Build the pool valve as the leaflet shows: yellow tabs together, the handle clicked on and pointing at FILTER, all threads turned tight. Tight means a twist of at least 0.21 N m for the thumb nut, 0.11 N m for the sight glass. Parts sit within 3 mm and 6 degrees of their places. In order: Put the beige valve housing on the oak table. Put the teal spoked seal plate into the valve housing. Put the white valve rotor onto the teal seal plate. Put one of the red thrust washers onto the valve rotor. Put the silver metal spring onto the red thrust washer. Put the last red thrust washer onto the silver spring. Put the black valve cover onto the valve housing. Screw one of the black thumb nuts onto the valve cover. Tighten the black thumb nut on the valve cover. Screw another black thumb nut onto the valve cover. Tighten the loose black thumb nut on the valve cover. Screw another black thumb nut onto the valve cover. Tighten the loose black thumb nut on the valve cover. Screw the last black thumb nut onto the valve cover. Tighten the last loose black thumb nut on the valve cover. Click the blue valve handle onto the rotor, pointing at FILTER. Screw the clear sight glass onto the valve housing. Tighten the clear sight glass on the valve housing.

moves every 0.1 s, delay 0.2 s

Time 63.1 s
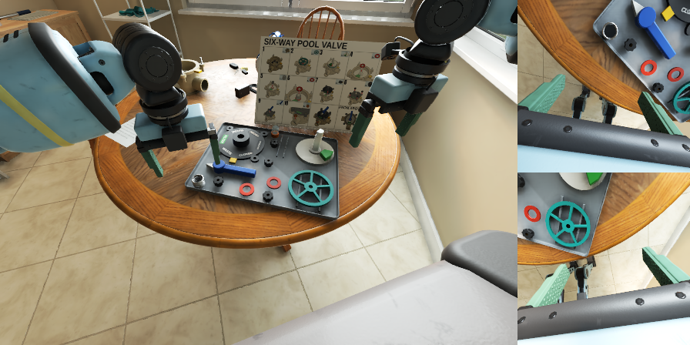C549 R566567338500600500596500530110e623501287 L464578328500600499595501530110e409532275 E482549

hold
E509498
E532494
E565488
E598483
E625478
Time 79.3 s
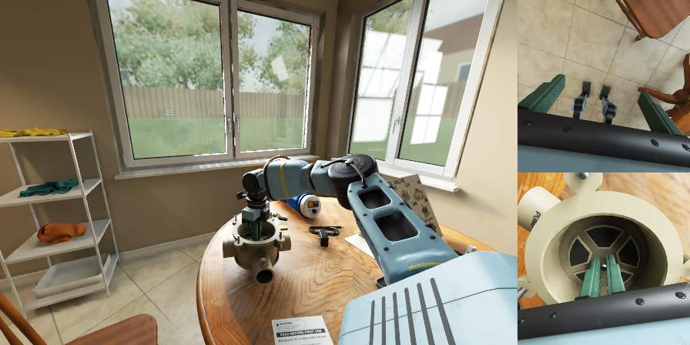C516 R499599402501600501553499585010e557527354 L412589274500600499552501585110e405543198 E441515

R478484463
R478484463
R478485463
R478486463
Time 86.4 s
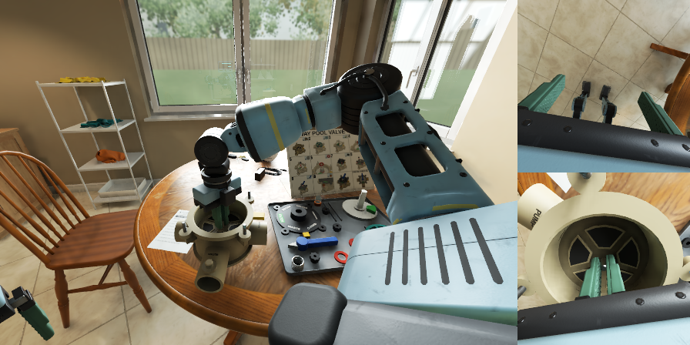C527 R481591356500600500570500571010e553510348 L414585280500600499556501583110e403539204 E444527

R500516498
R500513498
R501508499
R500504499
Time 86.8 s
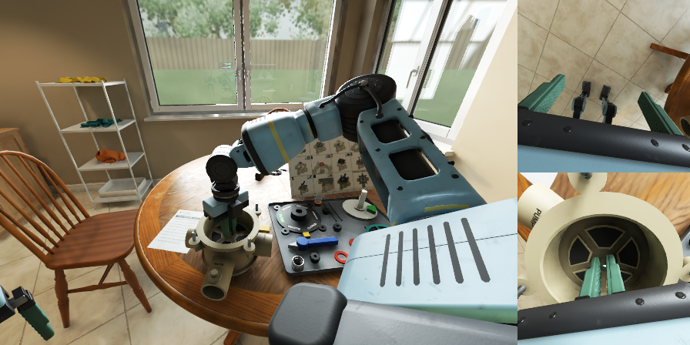C527 R483602357500600500572500569009e552513349 L414585280500600499556501583110e403539204 E444527

R500501498
R500500498
R500500499
R500500499
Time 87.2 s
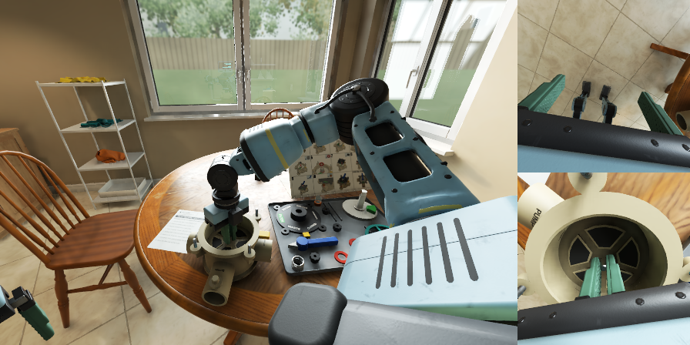C527 R483606357500600500572500569009e551514350 L414585280500600499556501583110e403539204 E444527

R500501499
R500500499
R501498499
hold
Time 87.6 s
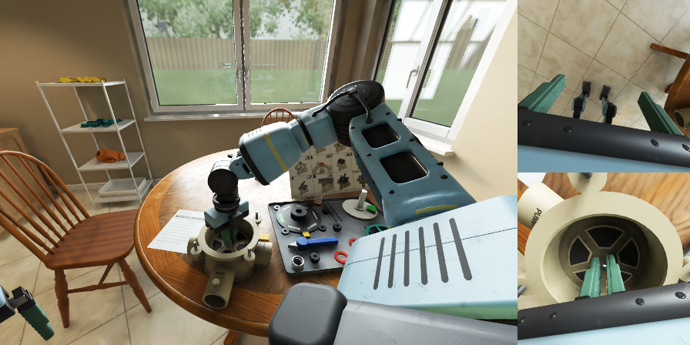C527 R483608358500600499572500569010e550515350 L414585280500600499556501583110e403539204 E444527

R501497498
hold
R501503498501500500514
hold
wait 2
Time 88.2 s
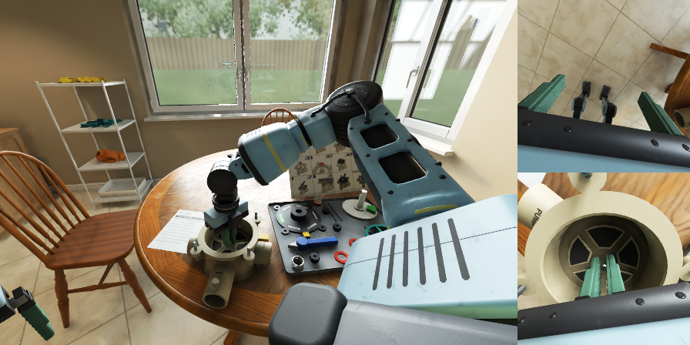C527 R483608358500600501572499569022e549515351 L414585280500600499556501583110e403539205 E444527

R501500499
R502491499
R502479500
R501469500
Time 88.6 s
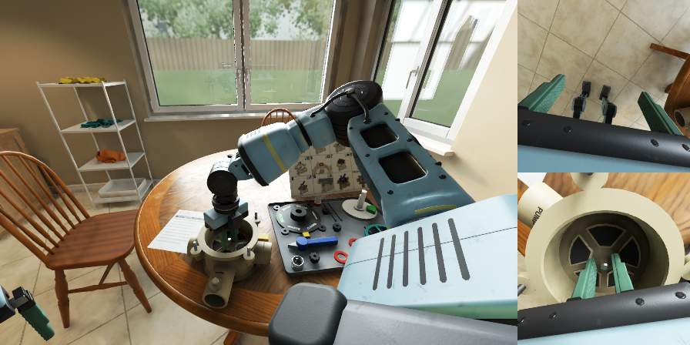C527 R483607357500600500572500569023e550515350 L414585280500600499556501583110e403539204 E444527

R504466500
R519471503500499500500
R536480507
R548490509500497500500
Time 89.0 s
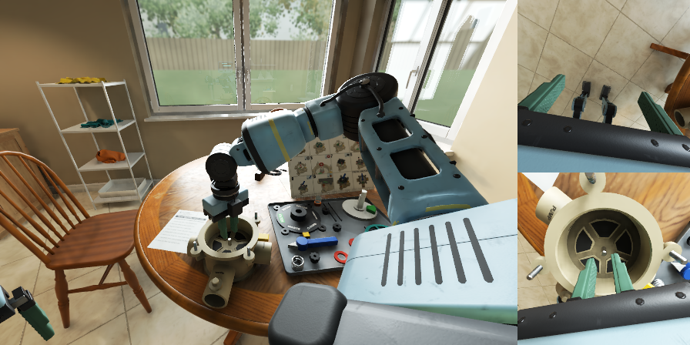C527 R484595358500600501572500569023e558511349 L414585280500600499556500583110e403539204 E444527

R551498509500495499500
R544502507500495499500
R536503506500495499500
R533504506500495499500
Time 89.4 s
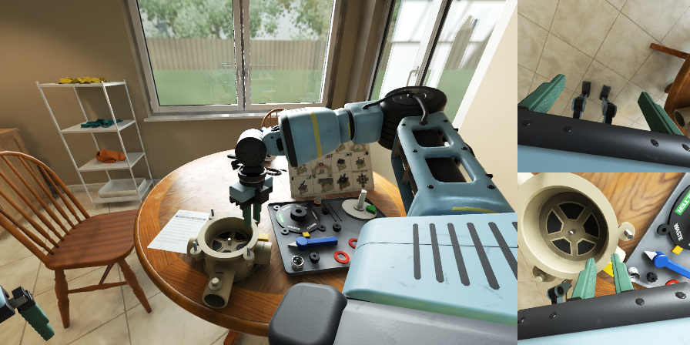C527 R504591361499600500568500573023e581523347 L414585280500600499556501583110e403539204 E444527

R529504505500495499500
R523504504500496499500e511581496
R521504503500496499500e505563492
R523504503500497499500
